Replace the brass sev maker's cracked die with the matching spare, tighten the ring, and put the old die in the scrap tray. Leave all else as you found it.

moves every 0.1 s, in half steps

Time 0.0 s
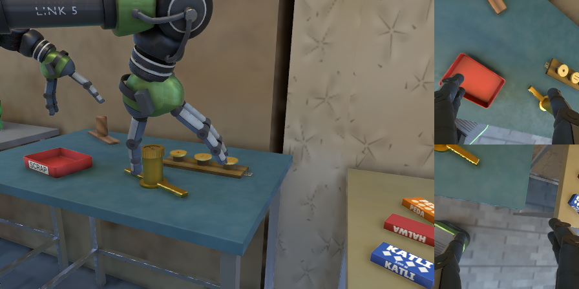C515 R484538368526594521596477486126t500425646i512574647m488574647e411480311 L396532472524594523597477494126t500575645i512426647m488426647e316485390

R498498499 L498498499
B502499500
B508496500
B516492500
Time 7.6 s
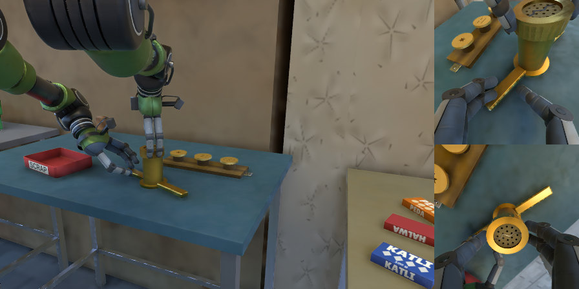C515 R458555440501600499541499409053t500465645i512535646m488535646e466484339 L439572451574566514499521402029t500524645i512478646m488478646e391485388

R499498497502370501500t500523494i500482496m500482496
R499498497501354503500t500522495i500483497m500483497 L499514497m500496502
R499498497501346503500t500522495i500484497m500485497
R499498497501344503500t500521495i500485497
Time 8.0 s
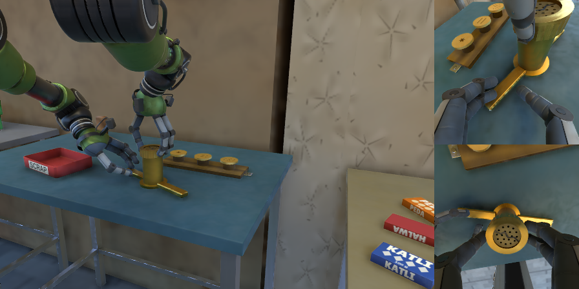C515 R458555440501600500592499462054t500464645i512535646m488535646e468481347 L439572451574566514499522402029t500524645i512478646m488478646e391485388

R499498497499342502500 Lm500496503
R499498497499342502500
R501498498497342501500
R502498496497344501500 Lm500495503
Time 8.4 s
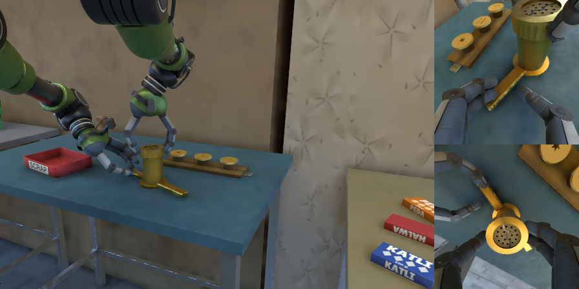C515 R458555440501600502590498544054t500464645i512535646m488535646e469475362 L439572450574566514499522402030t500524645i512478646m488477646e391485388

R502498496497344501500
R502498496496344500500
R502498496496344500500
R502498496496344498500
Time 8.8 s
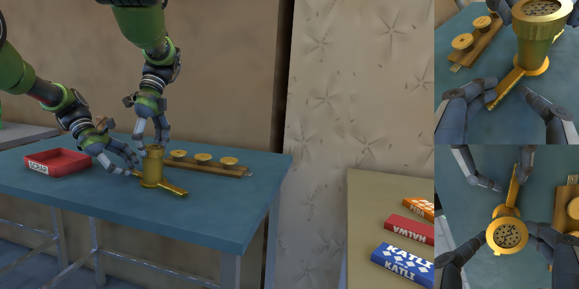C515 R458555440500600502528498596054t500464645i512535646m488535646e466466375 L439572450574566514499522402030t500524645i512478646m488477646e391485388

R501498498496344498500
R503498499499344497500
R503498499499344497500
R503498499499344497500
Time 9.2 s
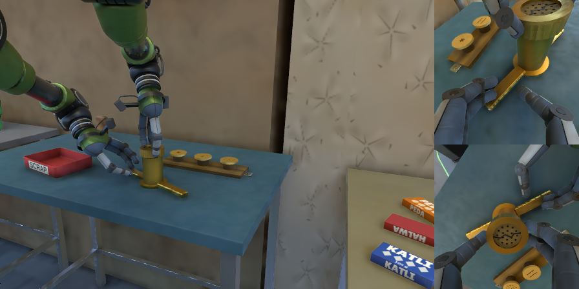C515 R458555439499600501447498585054t500464645i512535646m488535646e460466375 L439572450574566514499522402030t500524645i512478646m488477646e391485388

R503498499499344497500 Lm500494503
R502498501499344497500
R502498501499344497500
R500498500499344497500
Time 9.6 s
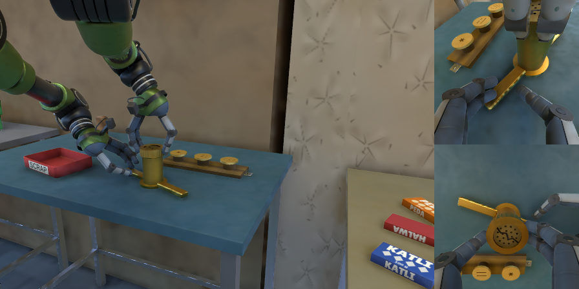C515 R458555440499600500401499517054t500464645i512535646m488535646e457474363 L439572450574566514499522402030t500524645i512478646m488477647e391485388

R500498500501346498500
R500498500501346498500
R500498500503344499500
R500498500503348499500
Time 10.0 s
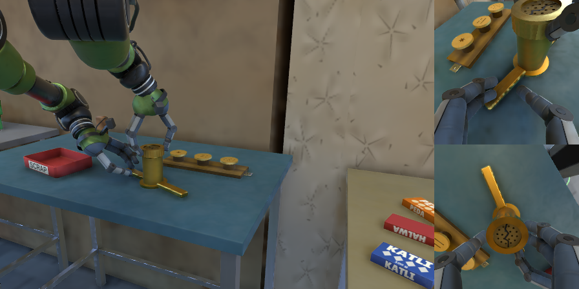C515 R458554440499600499421499438054t500464645i512535646m488535646e460481348 L439572450574566514499522402030t500524645i512478646m488477647e391485387

R500498500503354499500
R500498500503368499500t500514498i500490499m500490499
R500498500504394500500t500503500i500498500m500498500
R500498500504434502500t500499500i500501500m500501500
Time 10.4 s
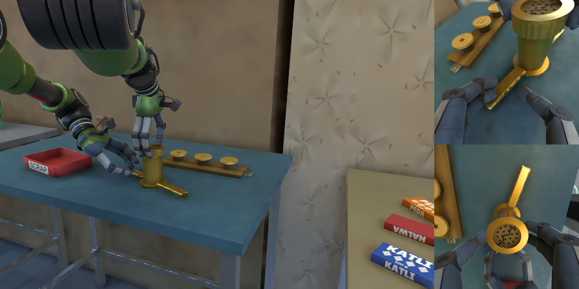C515 R458554440501600500478500402056t500463645i512536647m488536647e464484339 L439572450574566514499522402030t500524645i512478646m488477647e391485387

R501500498502500501500t500498500i500502500m500502500
R500500500499560502500t500497500i500504500m500504500
R500500500499608502500t500496500i500505500m500506500
R502500501500634500500t500494500i500507500m500507500
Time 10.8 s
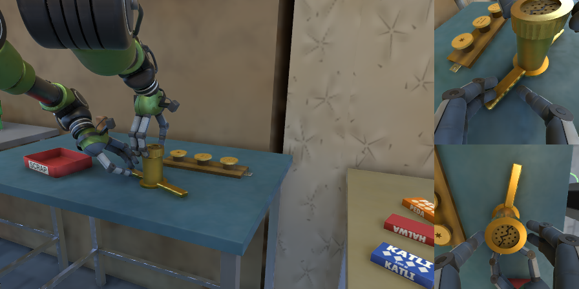C515 R458554439499600499451499413065t500458645i512540647m488540647e463483340 L439572450574566514499522402030t500524645i512478646m488477647e391485387

R501500503501648498500t500494500i500505500m500505500
R503498504502654496500t500496500
R502498505502656496500t500499500
R501498503501656498500
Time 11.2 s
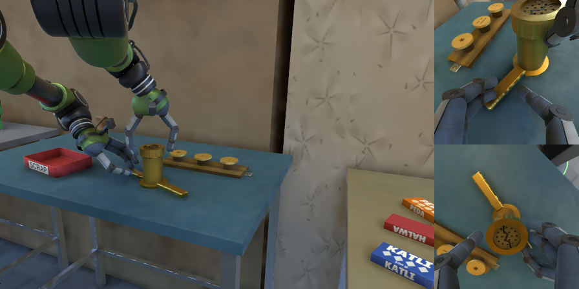C515 R458554439499600500403499476072t500454645i512544647m488544647e459480351 L439572450574566514499522402030t500524645i512478646m488477647e391485387

R501498503499656497500
R502498501498656499500 Lm500495502
R502498501498656499500
R501498498498656499500
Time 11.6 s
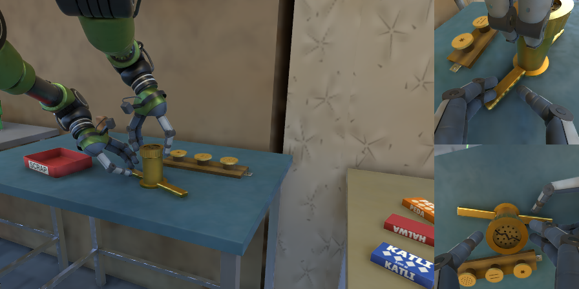C515 R458554439499600502417498556072t500454645i512544647m488544647e457472367 L439572450574566514499522402030t500524645i512478646m488477646e391485387

R501498498496654498500
R501498498496654500500
R501496498497654501500
R501498498497656501500
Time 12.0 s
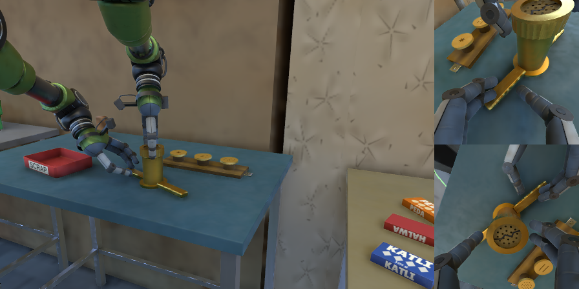C515 R458554439500600501486499599072t500454645i512544647m488544647e461465377 L439572450574566514499522402030t500524645i512478646m488477646e391485387

R501498498497656501500
R500498500497656501500
R500498500499656502500 Lm500494503
R498500499499654502500
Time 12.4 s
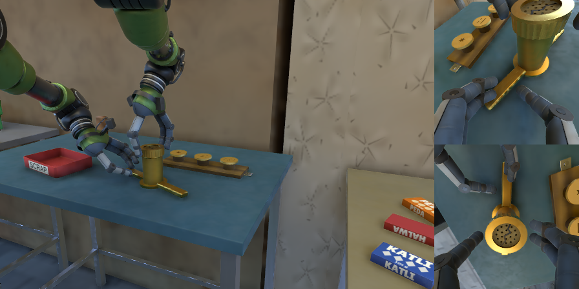C515 R458554440501600501565498576072t500454645i512544647m488544647e467468373 L439572450574566514499522402030t500524645i512478646m488477646e391485387

R499500497498654504500
R497498496500654504500
R499498497500656504500
R498498499501656503500
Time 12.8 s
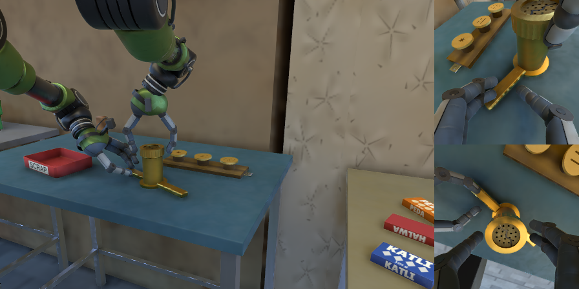C515 R458554440501600500600499503072t500454645i512544647m488544647e469477359 L439572450574566514499522402030t500524645i512478646m488477646e391485387

R498498499501656503500
R497500501501654503500
R497500501501650503500
R497500501502644501500
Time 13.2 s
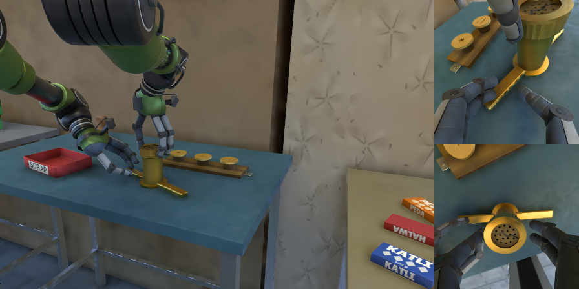C515 R458554439501600499570499429072t500454645i512544647m488544647e467482344 L439572450574566514499522402030t500524645i512478646m488477647e391485388

R498498504504626502500t500509500i500492500m500492500
R497498505504598500500t500504500i500497500m500497500
R497498505504566502500t500515499i500489499m500489499
R498500504502538501500t500499500i500495500m500495500
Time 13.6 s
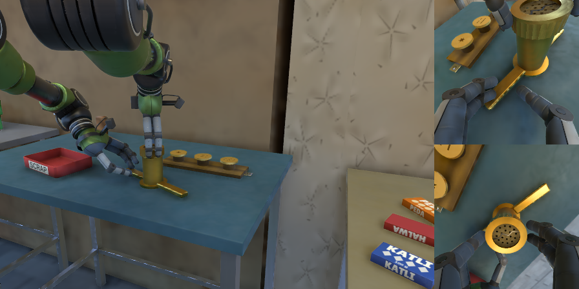C515 R458554440500600500525500403058t500462645i512537646m488537646e466484338 L439572450574566514499522402030t500524645i512478646m488477647e391485388

R499500502t500498500i500495500m500495500
Rt500506500i500497500m500496500
Rt500520497i500488498m500487498
Rt500532491i500479495m500478495
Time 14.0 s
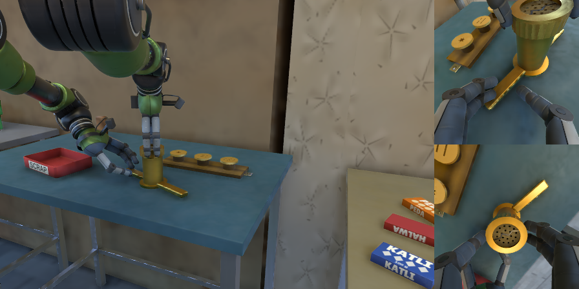C515 R458554440500600500520500402055t500463645i512535646m488536647e465484338 L439572450574566514499522402030t500524645i512478646m488477647e391485388

Rt500533490i500476494m500475494
R500500500500478500500t500526492i500480495m500479495 Lm500495503
R499500497500442500500t500523494i500481496m500480496
R499500497500404500500t500521495i500483497m500482497
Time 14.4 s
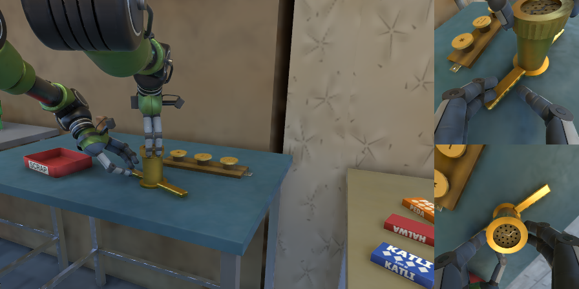C515 R458554440500600500535500406054t500463645i512534646m488535646e466484338 L439572450574566514499522402030t500524645i512478646m488477647e391485387

R498500499500376500500t500520495i500484497m500483497
R498500499502358501500t500520496i500486497m500485497
R498500499501348503500t500520496i500487497m500486497
R498500499501344503500
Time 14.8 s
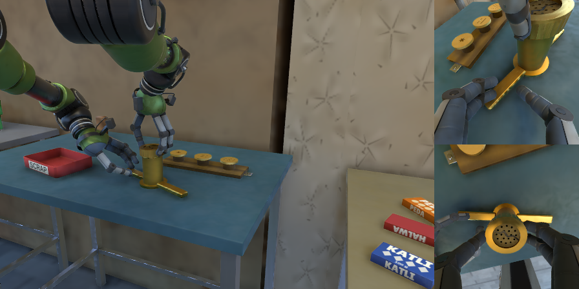C515 R458554440501600500589499454054t500463645i512534646m488535646e468482346 L439572450574566514499522402030t500524645i512478646m488477647e391485387

R498500499499342502500t500519496m500487497 Lm500494502
R499500497499342502500
R499500497498344504500i500488498
R499500497496344503500t500518497m500487498
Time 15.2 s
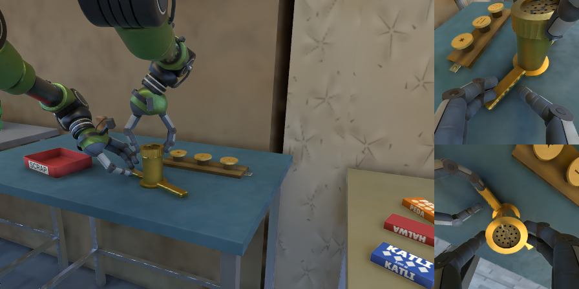C515 R458554440501600502593499536054t500463645i512534646m488535646e469476361 L439572450574566514499522402030t500524645i512478646m488477646e391485387

R500500496497344501500
R500500496496344498500
R502500496496344498500
R502500496496346498500 Lm500495503
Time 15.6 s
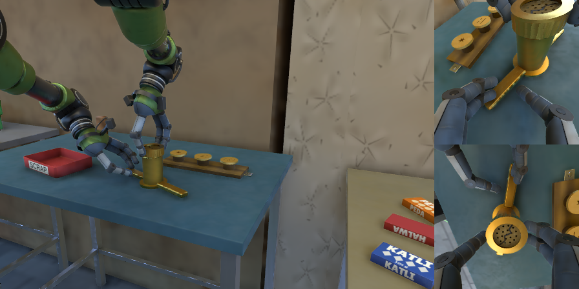C515 R458554440500600502535498594054t500463645i512534646m488535646e466467374 L439572450574566514499522402030t500524645i512478646m488477646e391485387

R502500496496346498500
R504500497498346499500
R504500497499344497500
R503500499499344497500
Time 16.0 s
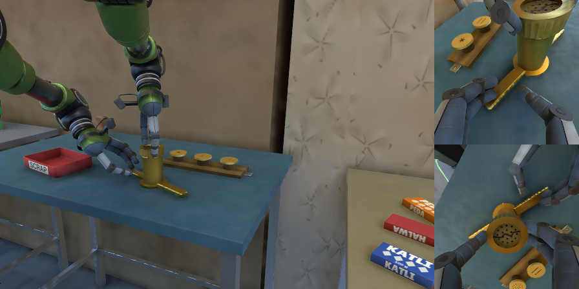C515 R458554439499600501455498589054t500464645i512535647m488536647e460466376 L439572450574566514499522402030t500524645i512478646m488477647e391485388

R503500499499344497500
R503500499499344497500
R503500499501344498500
R502500501502344496500
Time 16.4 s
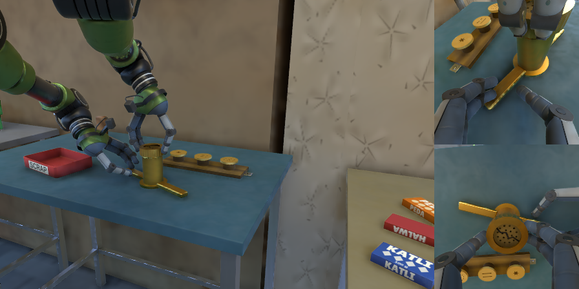C515 R458554439498600500404498526054t500464645i512535647m488536647e457473365 L439572450574566514499522402030t500524645i512478646m488477647e391485388

R502500501502344496500
R502500501502342496500
R502500501503342499500
R500500500503344499500
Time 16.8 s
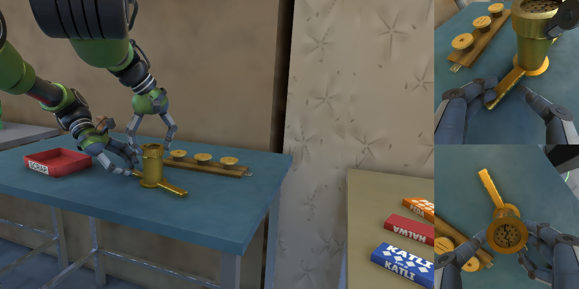C515 R458554440499600499416498445054t500464645i512535647m488536647e460480350 L439572450574566514499522402030t500524645i512478646m488477647e391485388

R500500500504350500500
R500500500504358500500t500514498i500488498m500487498
R500500500504382500500t500506499i500495499m500495499
R499500502504412500500t500500499i500501500m500501500
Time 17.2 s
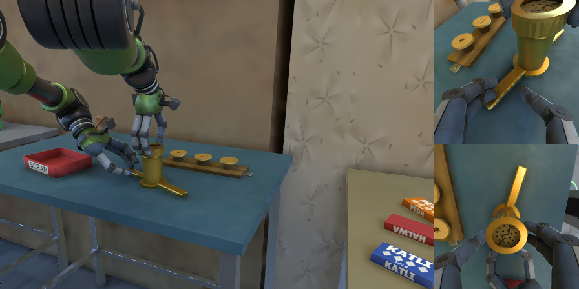C515 R458554440501600499474499403056t500462645i512534647m488535647e463484339 L439572450574566514499522402030t500524645i512478646m488477647e391485388

R500500500504474502500t500499500i500503500m500503500
R501500503504538502500t500498500i500504500m500504500
R499500502501592503500t500497500i500505500m500505500
R499500502502626501500t500494500i500508500m500507500 Lm500495502
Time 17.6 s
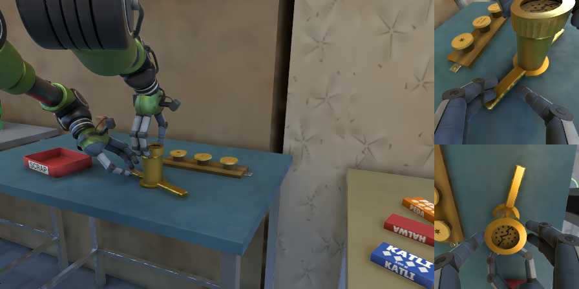C515 R458554439499600499458499409064t500458645i512539647m488540647e463484339 L439572450574566514499522402030t500524645i512478646m488477647e391485388

R501500503502644501500t500494500m500505500
R502498505501652498500t500496501
R502498505501654498500t500499501
R502496505501656498500
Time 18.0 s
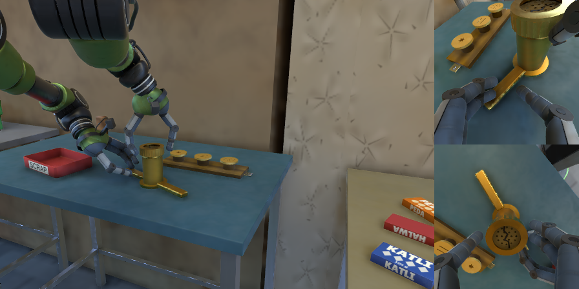C515 R458554439498600500405498468073t500454646i512544647m488543647e460480349 L439572450574566514499522402030t500524645i512478646m488476646e391485388

R501498503499656497500t500501500
R501498503499656497500 Lm500496502
R502498501497656496500
R501498498496654498500
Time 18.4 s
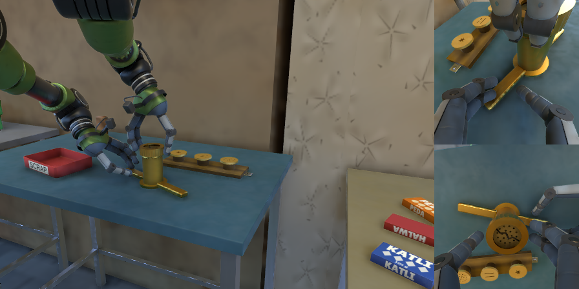C515 R458554440499600501413499549072t500455646i512544647m488543647e457473365 L439572450574566514499522402030t500524645i512478646m488477646e391485388

R501498498496654498500
R501498498497654501500
R501496498497656501500 Lm500496503
R501498498497656501500
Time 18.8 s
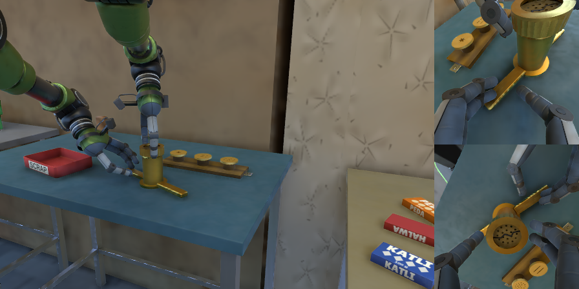C515 R458554439500600502478498598072t500455645i512544647m488544647e460466376 L439572450574566514499522402030t500524645i512478646m488477646e391485388

R501498498497656501500
R501498498497654501500
R501498498497654501500 Lm500495503
R498500499499654502500
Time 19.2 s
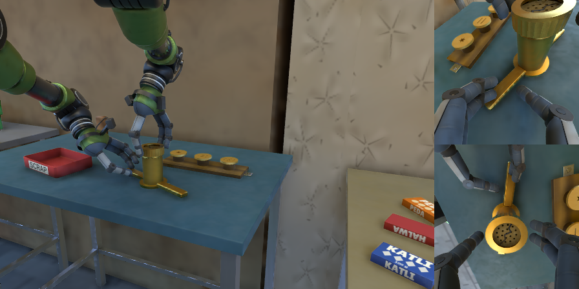C515 R458554440501600501558499582072t500455645i512544647m488544647e466468374 L439572451574566514499522402030t500524645i512478646m488477647e391485388

R498500499499656502500
R498500499498656504500
R498498499500656504500
R498498499500656504500
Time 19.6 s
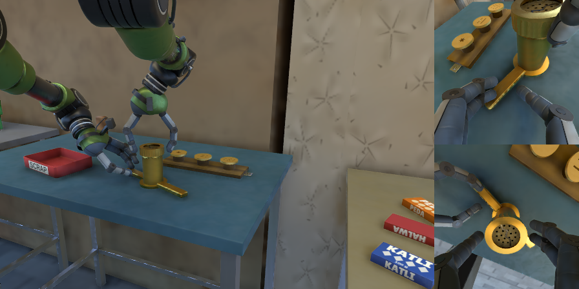C515 R458554440501600500599499512072t500455645i512544647m488544647e469476361 L439572450574566514499522402030t500524645i512478646m488477647e391485387

R498498499501656503500
R498498499501656503500
R498498499502652501500 Lm500495502
R497500501502646501500
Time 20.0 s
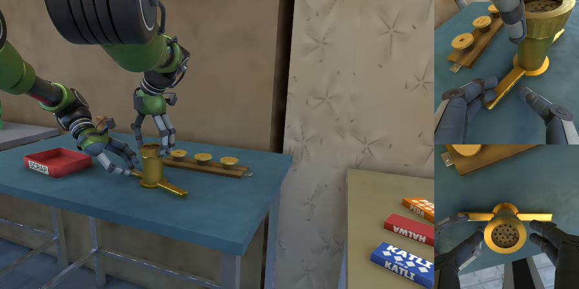C515 R458554439501600499575499434072t500455645i512544647m488544647e468482345 L439572450574566514499522402030t500524645i512478646m488477647e391485387

R496500503504634502500t500505500i500495500m500495500
R497498505504610502500t500508500i500493500m500494500
R497498505504580502500t500505500i500496500m500496500
R498498504502548501500t500501500i500497500m500497500
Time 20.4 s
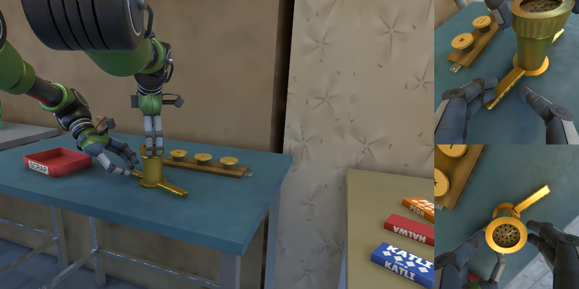C515 R458553440500600500527500404062t500460646i512539647m488539647e466484338 L439572450574566514499522402030t500524645i512478646m488476647e391485388

Rt500499500i500495500m500495500
hold
Rt500499500i500495500m500495500
Rt500505500i500498500m500497500
Rt500512498i500493499m500492499 Lm500496502
